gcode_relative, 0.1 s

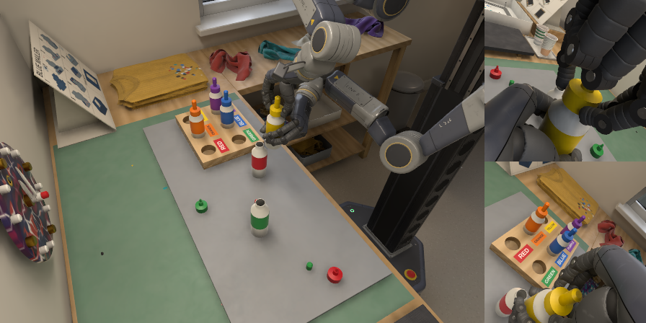R 444 -117 259, 1 -2 -100, 16 -99 2, 26, tips 14 25 124, 25 67 126, 6 65 125, -10 43 56, -22 42 50. L 467 -122 182, 87 -17 -46, -20 -98 -2, 17, tips 16 -29 123, 23 -59 125, 7 -62 124, -10 -43 56, -22 -42 51. Base. Camera 805 423 731, -31 -63 -71, -89 45 -1

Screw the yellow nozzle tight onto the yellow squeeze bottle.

T1 G91 G1 X0.0 Y0.0 Z0.0 A0.0 B0.0 C0.0 S30.6
T1 M100 (thumb) 0.6 -1.9 0.2
T1 M100 (index) 0.1 1.7 0.1
T1 M100 (middle) -0.1 1.7 0.2
T2 G91 G1 X0.0 Y0.0 Z0.0 A0.0 B0.0 C0.0 S1.2
